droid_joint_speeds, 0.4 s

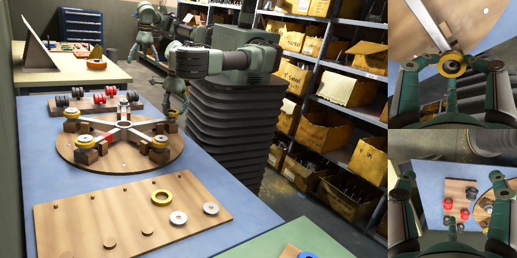R joints 95 73 -77 125 -126 129 114, 364 -360 221, 0 0 -100, 29 96 0, 142, tips 0 -82 147, 71 41 147, -71 41 147. L joints 90 22 -96 129 -126 103 -6, 338 49 106, 0 0 -100, 14 -99 0, 53, tips 0 33 146, 30 -18 146, -31 -18 146. Torso joints 350. Base. Camera 710 1035 523, -40 -81 -42, -91 39 12

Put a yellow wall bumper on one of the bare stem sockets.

[0.00, 0.00, 0.00, 0.00, 0.00, 0.00, 0.00, 0.00, 0.000, 0.000, 0.000, 0.000, 0.000, 0.000, 0.000, 0.000, 0.000, -0.04, -0.01, -0.05, 0.01, -0.08, -0.02, 0.03, 0.73, 0.000, 0.000, 0.000, 0.000, 0.000, 0.000, 0.000, 0.000, 0.000, 0.000, 0.000, 0.000, 0.000]
